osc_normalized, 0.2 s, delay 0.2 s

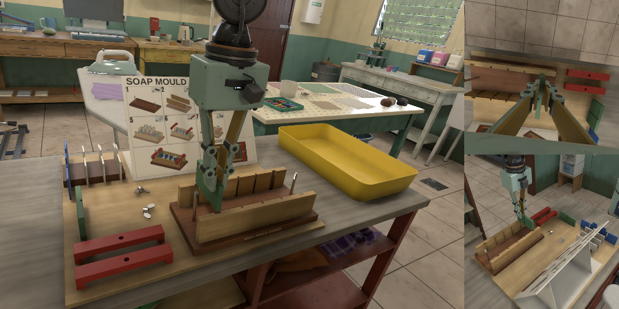R 807 -332 168, 0 0 -100, -100 0 0, 11. Camera 562 -785 484, 46 77 -45, 88 -46 13

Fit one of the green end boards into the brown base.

[-0.001, 0.001, -0.025, 0.005, -0.005, 0.000, 1.00]
